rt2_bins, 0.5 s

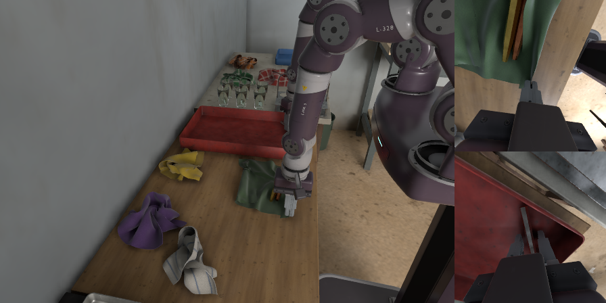R 368 -417 801, 1 0 -100, -73 -68 0, 32. L 328 67 803, 0 0 -100, -100 -4 0, 2. Base. Camera 319 734 1419, 22 -81 -55, -97 -26 -2

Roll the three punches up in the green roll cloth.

0 128 128 123 128 128 128 169 128 128 128 128 128 128 255 128 128 128
